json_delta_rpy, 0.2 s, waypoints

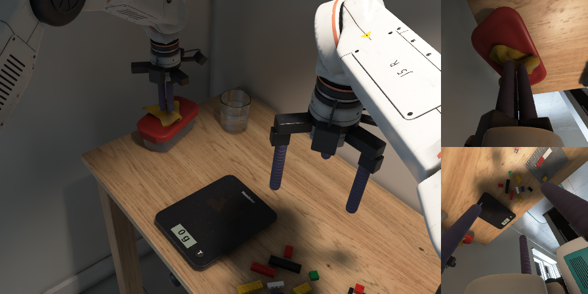R 593 26 282, 0 0 -100, 0 -100 0, 116. L 646 530 94, 0 0 -100, 0 -100 0, 9. Camera 161 -252 775, 48 57 -66, 78 -62 3

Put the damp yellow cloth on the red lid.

{"right": {"position": {"x": -0.4, "y": 0.3, "z": 0.2}, "rotation": {"roll": 0.0, "pitch": -0.1, "yaw": 0.0}}, "left": {"position": {"x": -0.4, "y": -0.6, "z": -7.5}, "rotation": {"roll": 0.1, "pitch": 0.0, "yaw": -0.1}, "grip": 0.04}}
